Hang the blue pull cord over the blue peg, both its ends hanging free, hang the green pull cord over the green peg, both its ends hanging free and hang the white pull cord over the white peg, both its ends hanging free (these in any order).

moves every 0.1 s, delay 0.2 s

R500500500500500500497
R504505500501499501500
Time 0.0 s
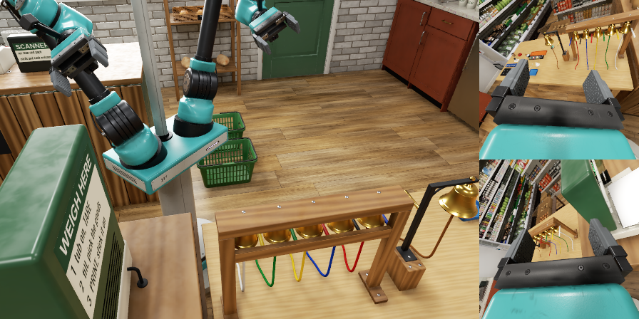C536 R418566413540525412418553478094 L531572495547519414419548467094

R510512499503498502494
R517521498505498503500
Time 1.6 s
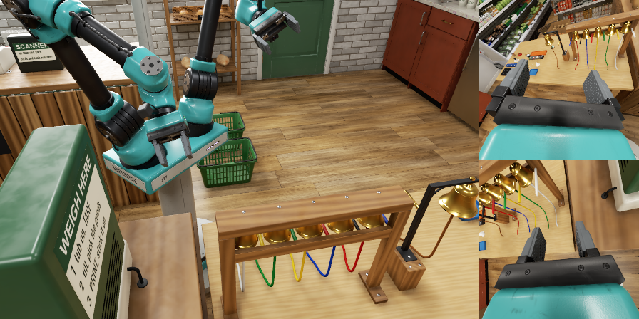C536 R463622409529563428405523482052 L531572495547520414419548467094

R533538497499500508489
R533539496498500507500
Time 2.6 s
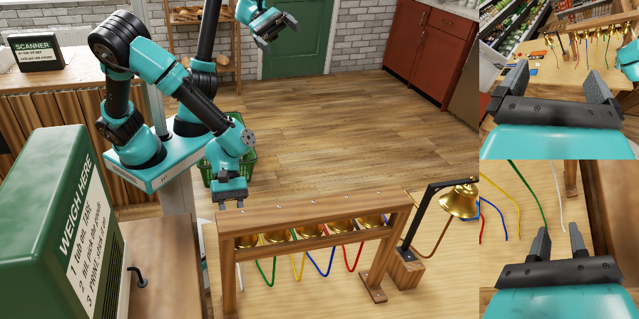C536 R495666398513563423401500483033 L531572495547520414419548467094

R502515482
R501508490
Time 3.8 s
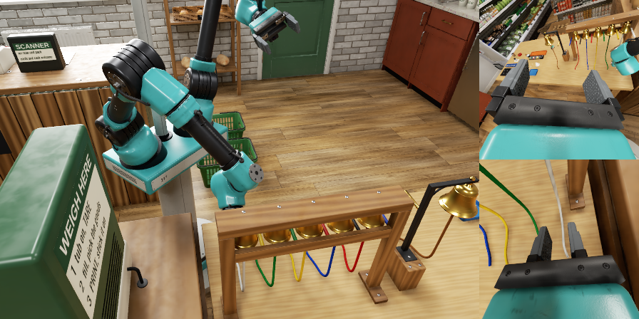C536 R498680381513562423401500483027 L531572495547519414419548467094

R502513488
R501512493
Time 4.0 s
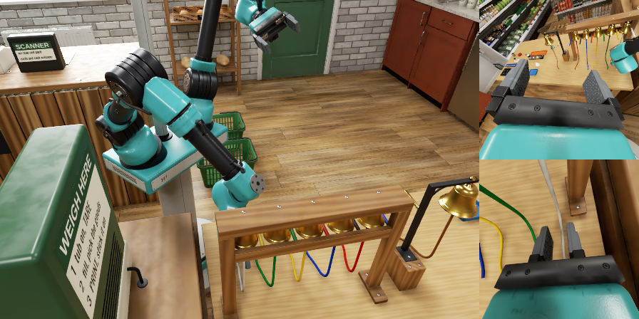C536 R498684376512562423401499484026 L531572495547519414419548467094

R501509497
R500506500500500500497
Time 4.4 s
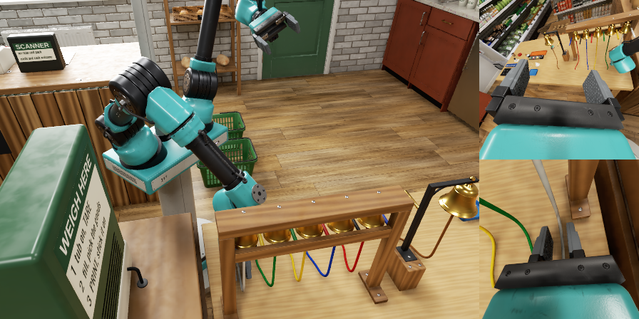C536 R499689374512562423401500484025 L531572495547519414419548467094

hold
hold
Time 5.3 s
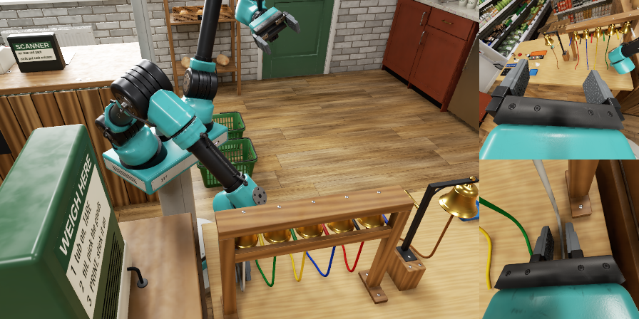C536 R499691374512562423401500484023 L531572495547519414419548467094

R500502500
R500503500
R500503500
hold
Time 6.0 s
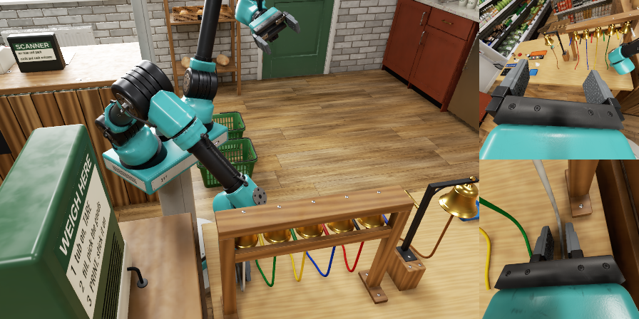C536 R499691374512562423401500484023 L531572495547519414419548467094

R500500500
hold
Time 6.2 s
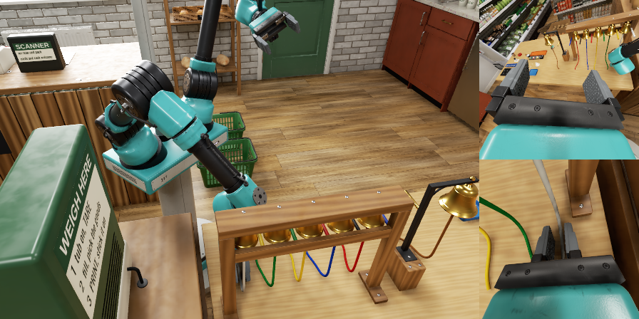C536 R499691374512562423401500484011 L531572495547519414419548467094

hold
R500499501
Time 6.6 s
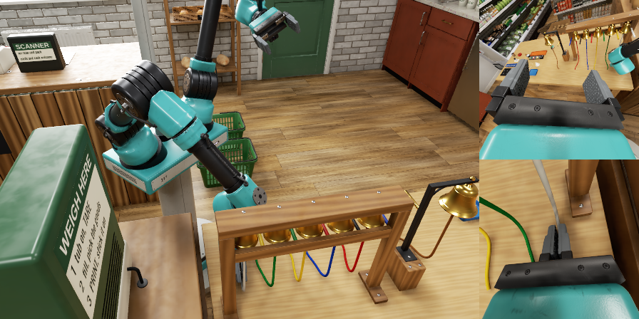C536 R499691374512562423401500484003 L531572495547519414419548467094

R497480516
R496476522
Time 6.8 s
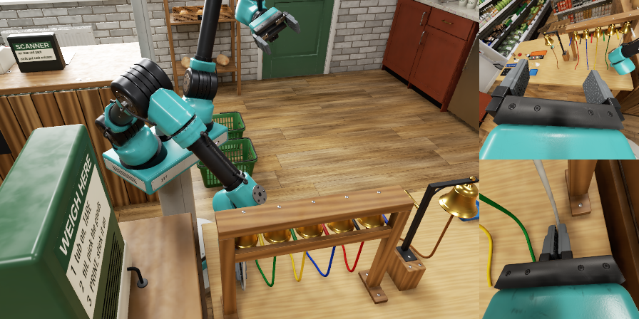C536 R498689375512562423401500484003 L531572495547519414419548467094

R495470525500499501500
R495466524
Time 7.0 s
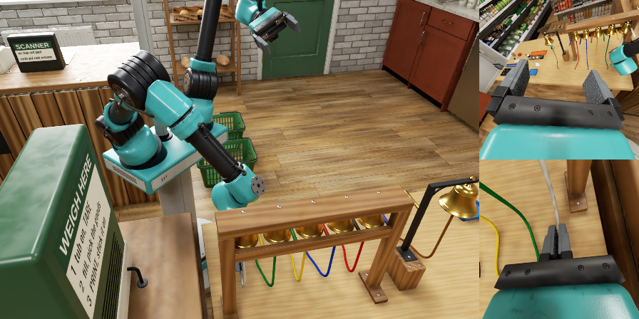C536 R498684379512562422401500484003 L531572495547520414419548467094

R496460515500500500500
R498455506499500500500
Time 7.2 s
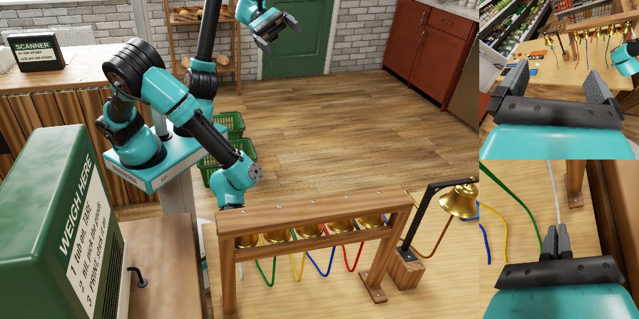C536 R496677385513562423401499483003 L531572495547520414419548467094

R499452500498500499500
R500452497498500499500
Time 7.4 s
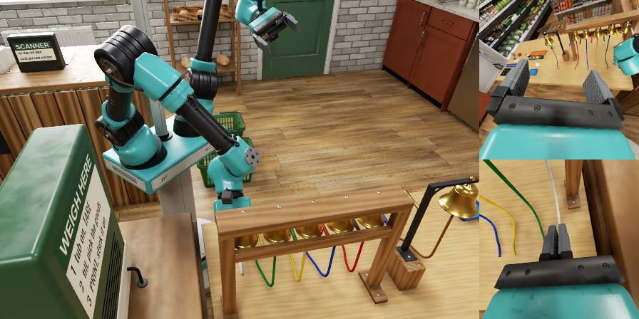C536 R496668388513562422401499483003 L531572495547520414419548467094

R500453495498500499500
R501455495498500500500
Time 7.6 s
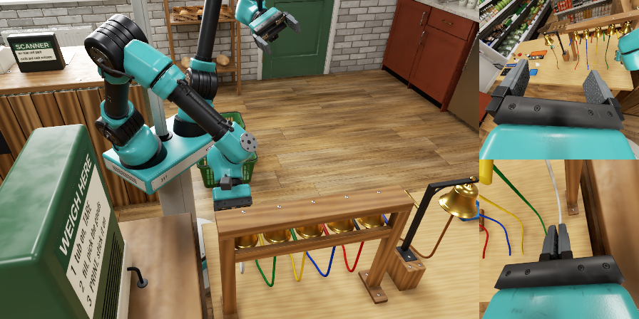C536 R496657388513560421401500483003 L531572495547519414419548467094

R501460495498500500500
R501468495498500499500
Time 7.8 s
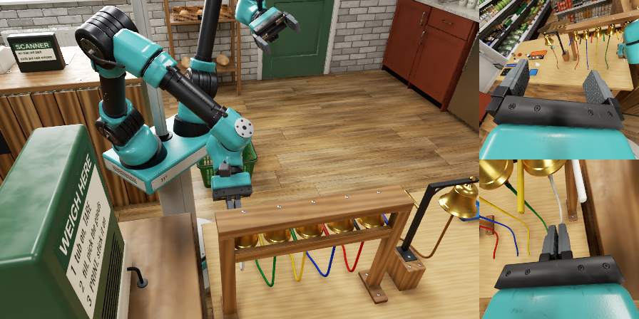C536 R496647386513559420401500483003 L531572495547519414419548467094

R500476495
R500482497
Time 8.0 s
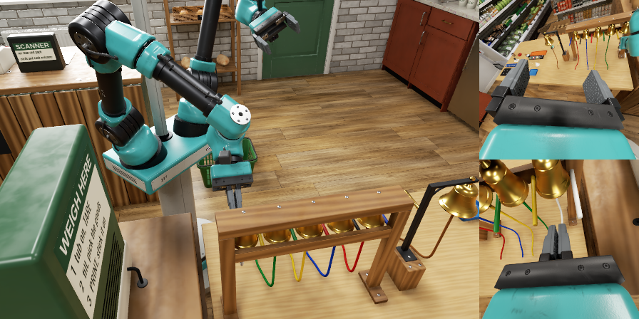C536 R496639385514558420401500483003 L531572495547519414419548467094

R500491499
hold
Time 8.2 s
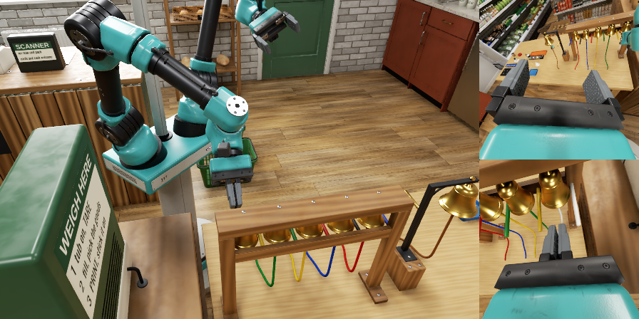C536 R496634384514557419401500483003 L531572495547519414419548467094

hold
hold
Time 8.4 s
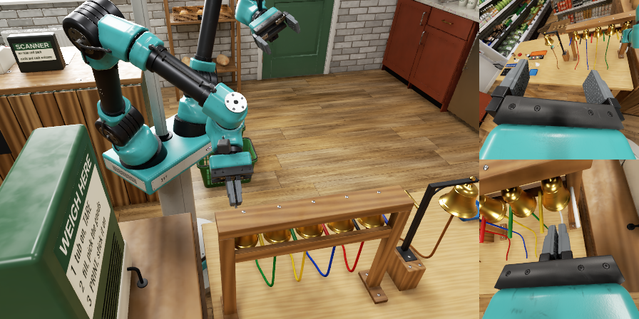C536 R496632384514557419401500483003 L531572495547519414419548467094

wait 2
R500498491
R500496483499500500500
R497495476
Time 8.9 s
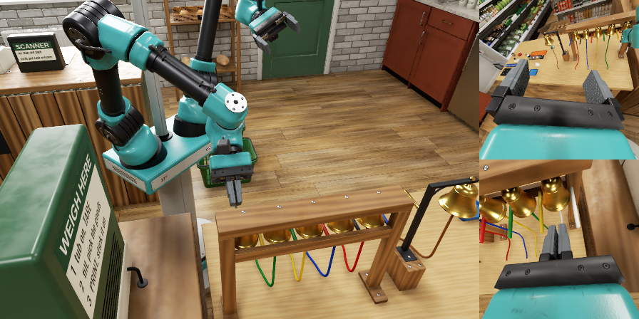C536 R496632384514557419401500483003 L531572495547519414419548467094

R492494475499500499500
R483496480
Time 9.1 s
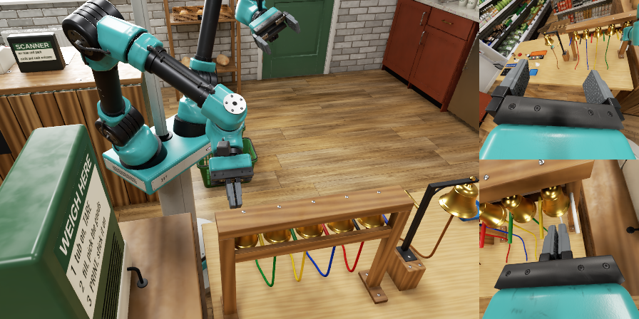C536 R496631380514557419401500483003 L531572495547520414419548467094

R476499488499501500500
R473504494
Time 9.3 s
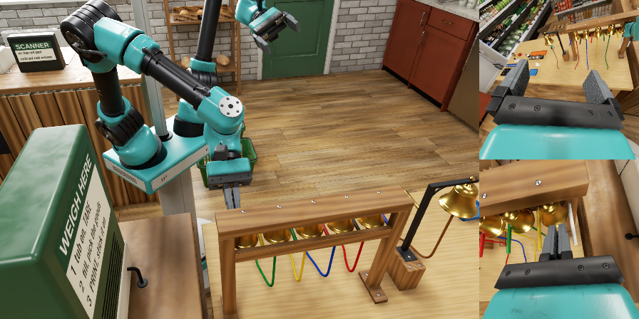C536 R495630375514556418401500483003 L531572495547519414419548467094

R475510498
R483517502501500501500
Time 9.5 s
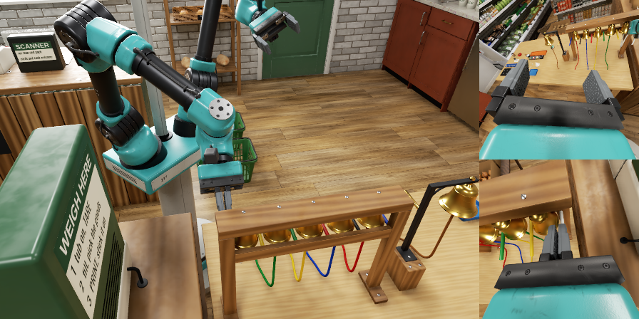C536 R488630372513555418401500484003 L531572495547519414419548467094

R491525506502500501500
R497529506
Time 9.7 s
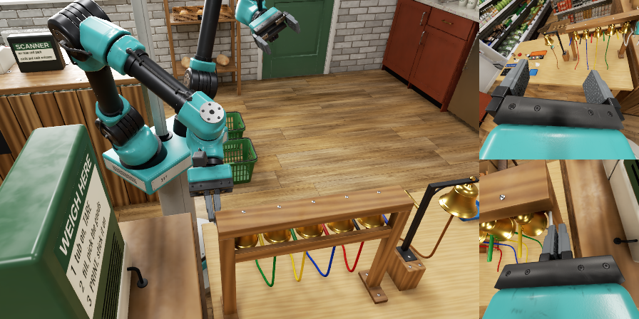C536 R484632372514555418401500484003 L531572495547519414419548467094

R499530504502500500500
R501530502
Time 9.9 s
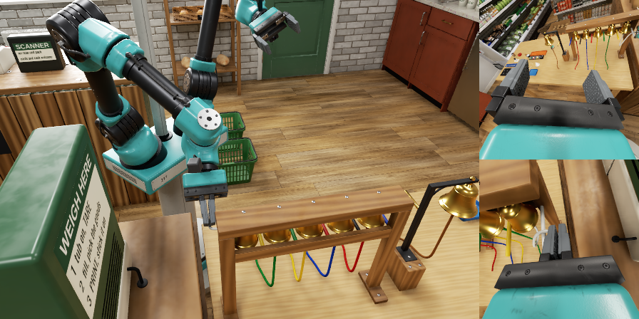C536 R482637373513557419401500484003 L531572495547519414419548467094

R502528500502500501500
R502522500
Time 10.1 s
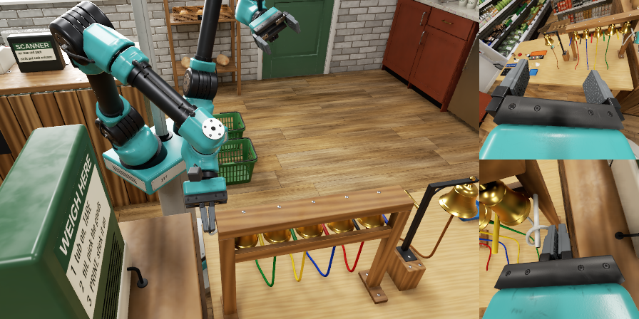C536 R481644374513558419401500484003 L531572495547519414419548467094

R502516500501500500520
R501509501
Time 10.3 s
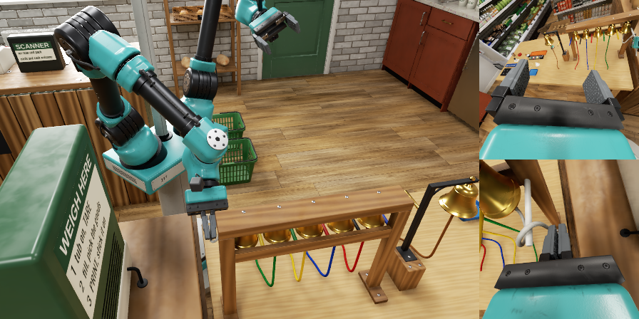C536 R482650374513559420401500484003 L531572495547519414419548467094

hold
R500500500
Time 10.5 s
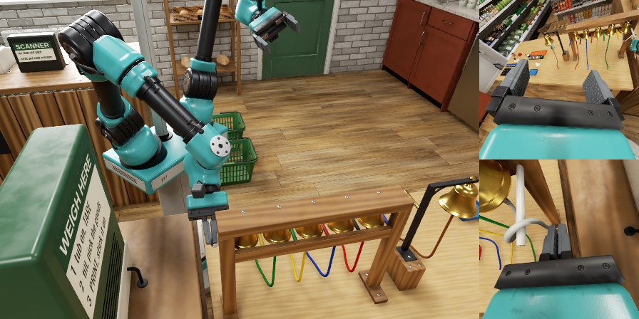C536 R482654374513559421401500484003 L531572495547519414419548467094

hold
hold
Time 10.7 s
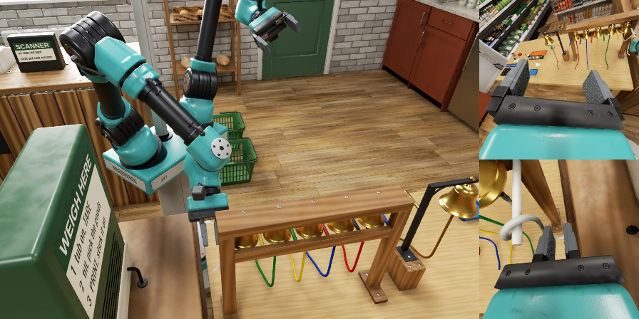C536 R482655374513560421401500484022 L531572495547519414419548467094

hold
hold
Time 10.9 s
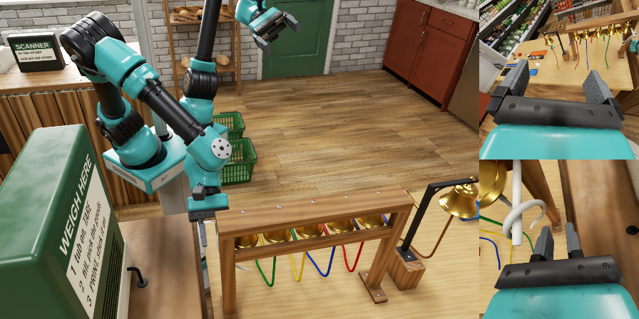C536 R482655374513560421401500484023 L531572495547519414419548467094

hold
hold
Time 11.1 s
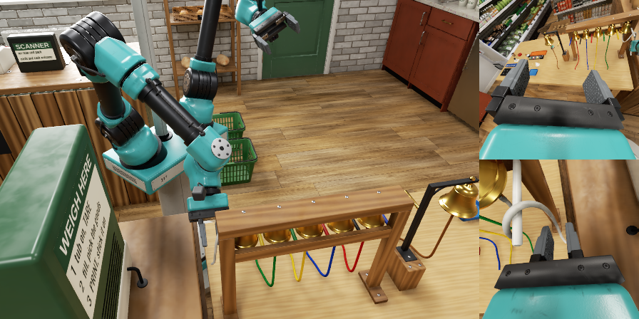C536 R482655374513560421401500484023 L531572495547519414419548467094

hold
hold
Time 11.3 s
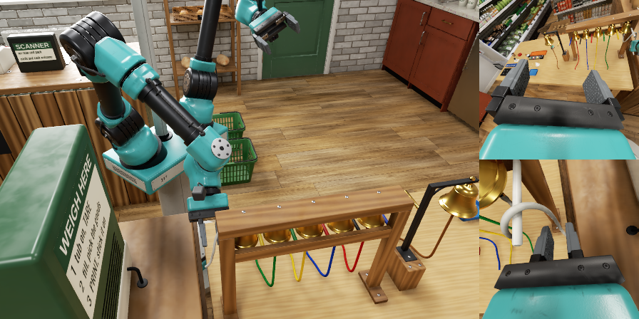C536 R482655374513560421401500484023 L531572495547519414419548467094

hold
hold
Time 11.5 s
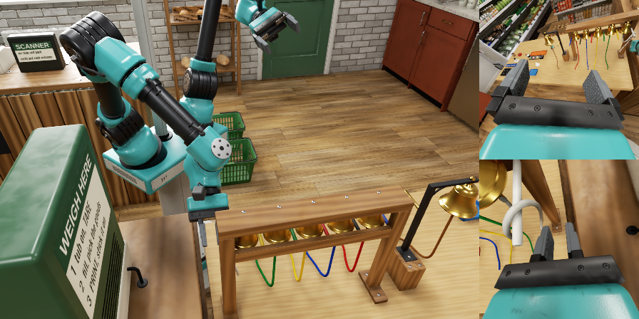C536 R482655374513560421401500484023 L531572495547519414419548467094

hold
hold
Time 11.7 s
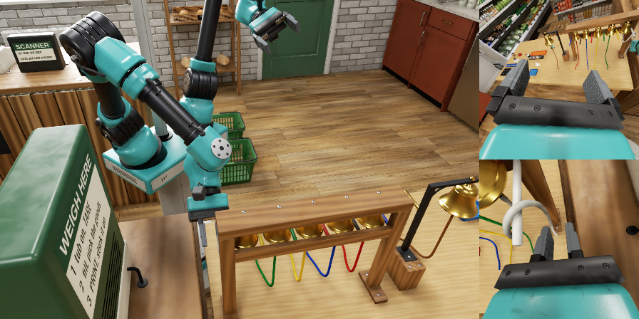C536 R482655374513560421401500484023 L531572495547519414419548467094

hold
hold
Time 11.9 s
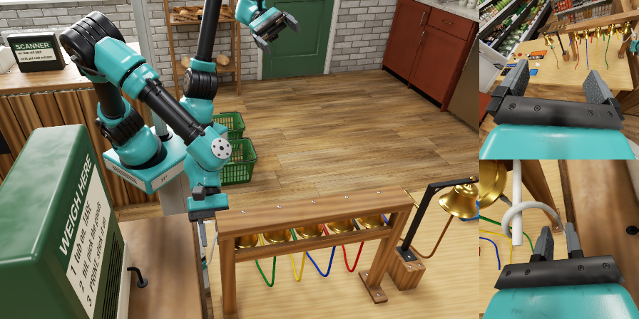C536 R482655374513560421401500484023 L531572495547519414419548467094

hold
hold
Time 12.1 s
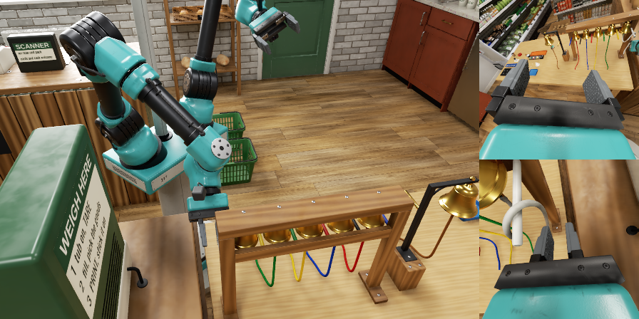C536 R482655374513560421401500484023 L531572495547519414419548467094

hold
hold
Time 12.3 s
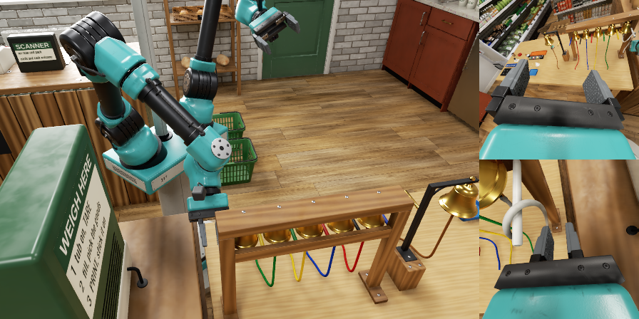C536 R482655374513560421401500484023 L531572495547519414419548467094

hold
hold
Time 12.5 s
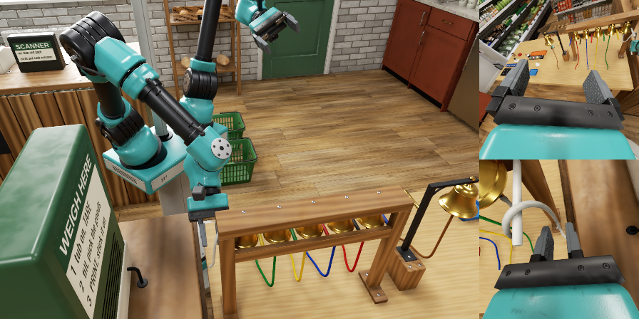C536 R482655374513560421401500484023 L531572495547519414419548467094

hold
hold
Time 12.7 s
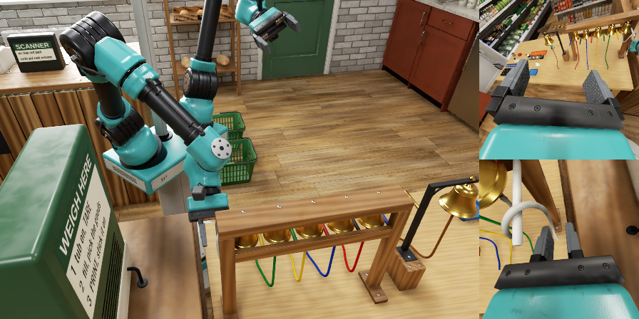C536 R482655374513560421401500484023 L531572495547519414419548467094

hold
hold
